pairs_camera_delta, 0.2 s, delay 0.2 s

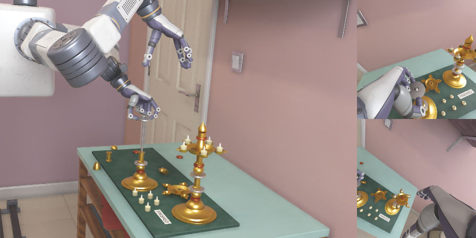R -37 -158 1225, -8 97 24, 91 -3 41, 96, tips 15 -12 123, 21 106 124, 4 106 125, -13 107 122, -28 104 102. L -122 8 1535, 11 98 -17, -91 3 -41, 26, tips 16 -19 107, 17 -75 108, 7 -45 62, -10 -43 56, -22 -42 51. Base. Camera 1440, 8 -97 -24

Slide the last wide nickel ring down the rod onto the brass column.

R: position x=+0 y=+0 z=+0 | L: position x=-6 y=+72 z=+18 grip=-15 thumb thumb_x=+2 thumb_y=-11 thumb_z=-3 index index_x=+2 index_y=+12 index_z=-4 middle middle_x=+0 middle_y=+0 middle_z=+0 ring ring_x=+0 ring_y=+0 ring_z=+0 little little_x=+1 little_y=+1 little_z=+0 | base forward=+0 left=+0 turn_left=+0.0
